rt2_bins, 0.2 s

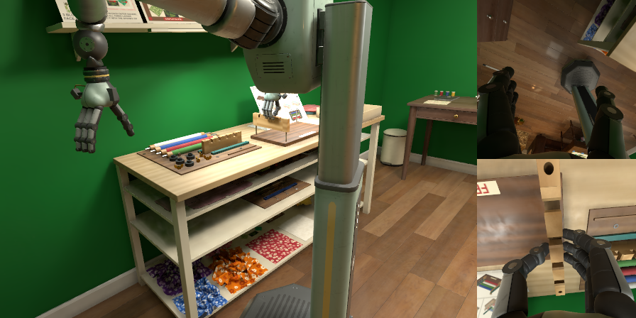R 349 -630 149, 6 4 -100, 35 93 6, 16, tips 0 -18 145, 23 16 147, 0 16 147, -23 16 147. L 427 367 294, 0 0 -100, 0 -100 0, 126, tips 0 76 145, 23 -74 147, 0 -74 147, -23 -74 147. Base. Camera -246 910 503, 44 -83 -34, -89 -45 -5

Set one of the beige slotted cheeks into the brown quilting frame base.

0 129 127 111 129 128 128 252 128 128 128 128 128 128 128 128 128 128 128 128 128 128 128 128 128 128 0 128 128 128 128 128 128 128 128 128 128 128 128 128 128 128
